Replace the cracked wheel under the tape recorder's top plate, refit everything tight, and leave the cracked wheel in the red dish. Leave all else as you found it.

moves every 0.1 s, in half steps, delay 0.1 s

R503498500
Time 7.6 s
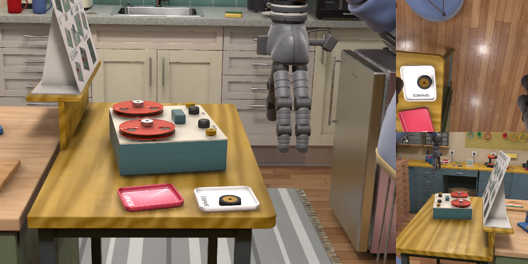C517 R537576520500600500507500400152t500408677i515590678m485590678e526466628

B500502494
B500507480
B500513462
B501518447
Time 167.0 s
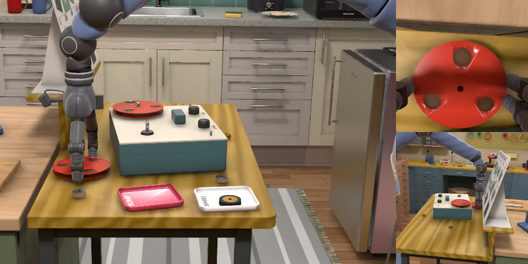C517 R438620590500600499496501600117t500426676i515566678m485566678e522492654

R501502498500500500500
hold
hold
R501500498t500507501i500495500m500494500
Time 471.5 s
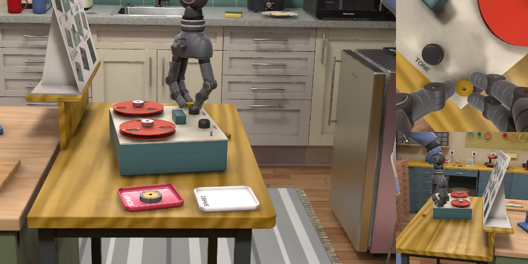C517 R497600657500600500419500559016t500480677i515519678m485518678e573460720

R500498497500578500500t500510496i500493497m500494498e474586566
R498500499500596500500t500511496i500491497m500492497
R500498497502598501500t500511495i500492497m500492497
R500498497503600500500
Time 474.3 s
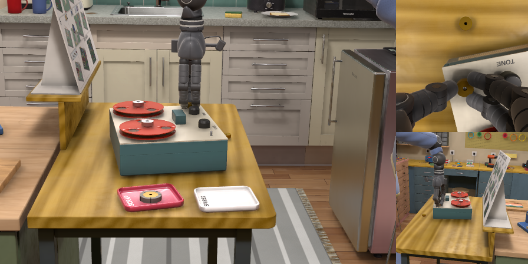C517 R496600658500600500489500401011t500483675i515516678m485517678e566486738

R502498497500564500500e502490494
R502498497501564498500e505476486
R504498495501564498500
R502498497500564500500
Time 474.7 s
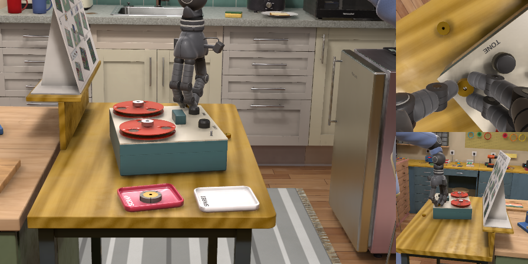C517 R497600658500600500446500416011t500483676i515517678m485517677e566484737

R502498497499564502500e498514509
R502498497502566501500
R501498498500478500500
hold
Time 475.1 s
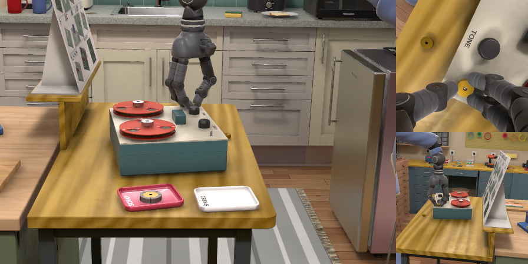C517 R497600658500600500414500449011t500483676i515516678m485518678e566485737

R501498498500468500500
hold
Rt500509496i500491497
R502498497500506500500
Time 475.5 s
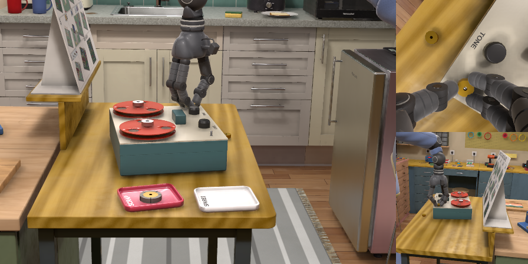C517 R497600658501600500426500433011t500484676i515517678m485516677e566485737

R501498496500520500500
R501498496499526502500
R501498496500516503500
hold
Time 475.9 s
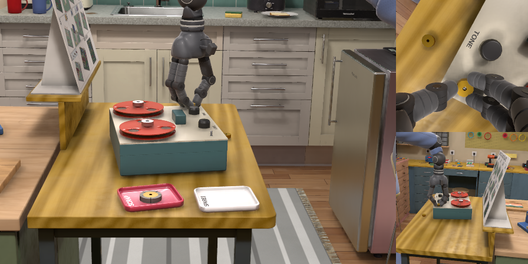C517 R497600658500600500419500442011t500483676i515516678m485516677e566486738

hold
R502496497500524500500i500494497e502502501
R502496497500548500500
R502496497500560500500
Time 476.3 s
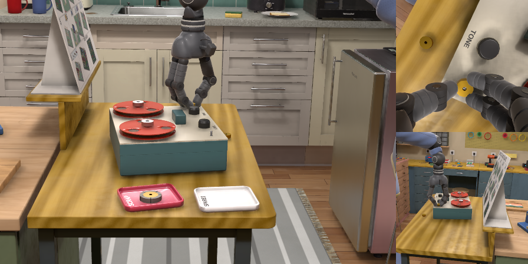C517 R497600658500600500414500448011t500483676i515516677m485516677e566486738

R501496496500562500500e501498498
R501496496500550500500e506478489
R501496496500534500500
R502496497500498500500e499508504
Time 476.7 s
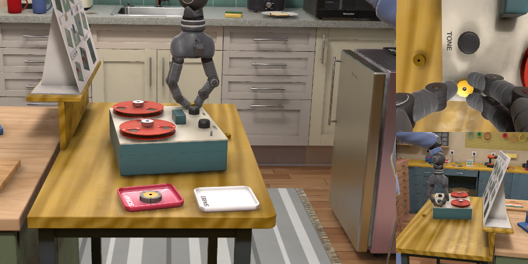C517 R497600658500600500401500486011t500483676i515516677m485517678e566485737

R501498498
Ri500495499m500490496
hold
hold
